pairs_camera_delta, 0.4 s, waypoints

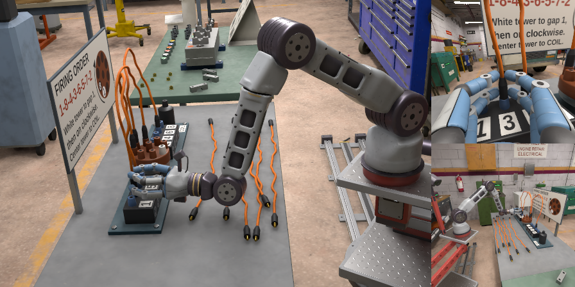R -208 92 1379, -97 -7 22, 23 -39 89, 7, tips 18 -13 146, 18 10 145, -18 15 146, -18 -15 146. Base. Camera 773, -8 -90 -43

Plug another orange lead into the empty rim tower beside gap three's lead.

position x=+30 y=-6 z=-18 rotation rx=+7.1 ry=-0.6 rz=-7.4 grip=+18 thumb thumb_x=+0 thumb_y=-8 thumb_z=+1 index index_x=+0 index_y=+10 index_z=+1 middle middle_x=+0 middle_y=+5 middle_z=+1 ring ring_x=+0 ring_y=-6 ring_z=+0 | base forward=+0 left=+0 turn_left=+0.0
